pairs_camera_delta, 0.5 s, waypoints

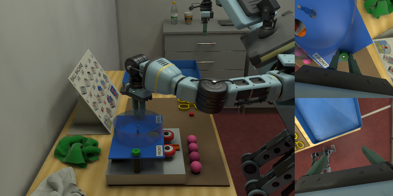R 336 -392 1839, 3 91 42, 16 -42 89, 110. L -33 63 1262, 3 90 43, -67 -30 68, 27. Base. Camera 728, -3 -90 -42

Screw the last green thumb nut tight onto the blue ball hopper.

R: position x=+0 y=+0 z=+0 | L: position x=+0 y=-1 z=+0 rotation rx=+1.7 ry=+51.7 rz=+24.3 grip=+15 | base forward=+0 left=+0 turn_left=+0.0
